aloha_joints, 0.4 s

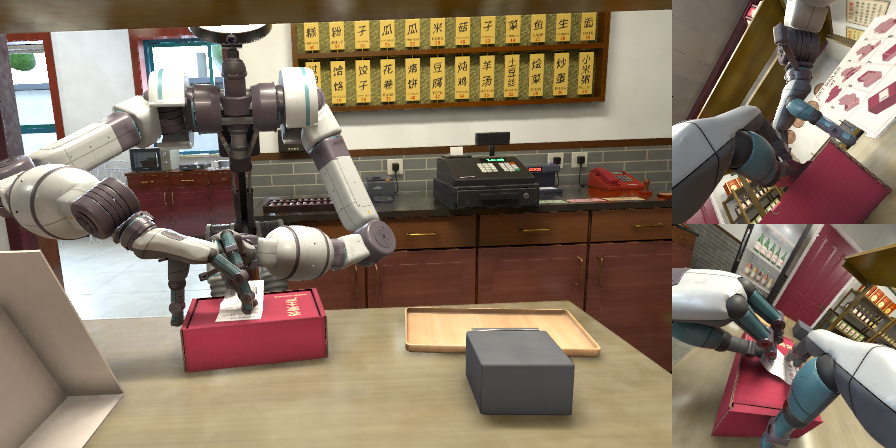R joints 81 42 -70 89 97 -45 -38, 771 -68 80, 9 23 -97, 35 90 25, 119, tips 21 -14 152, 30 130 154, 6 130 155. L joints 43 22 -58 110 -65 -60 66, 717 -26 109, 90 17 -41, -44 24 -87, 0, tips 21 -50 153, 30 -66 154, 6 -68 154. Torso joints 499. Base. Camera 1620 1 386, -96 18 -19, 19 98 -4
[0.750, 0.386, -1.006, 1.917, -1.127, -1.048, 1.146, 0.00, 0.021, -0.050, 0.153, 0.030, -0.066, 0.154, 0.006, -0.068, 0.154, 1.413, 0.740, -1.214, 1.561, 1.697, -0.778, -0.658, 1.00, 0.021, -0.014, 0.152, 0.030, 0.130, 0.154, 0.006, 0.130, 0.155, 0.499, 0.000, 0.000, 0.000]

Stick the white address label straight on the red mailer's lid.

[0.750, 0.385, -1.007, 1.916, -1.128, -1.048, 1.145, 0.00, 0.022, -0.055, 0.152, 0.030, -0.062, 0.153, 0.006, -0.067, 0.154, 1.401, 0.779, -1.181, 1.565, 1.750, -0.816, -0.725, 1.00, 0.021, -0.014, 0.152, 0.030, 0.130, 0.153, 0.006, 0.130, 0.155, 0.499, 0.000, 0.000, 0.000]
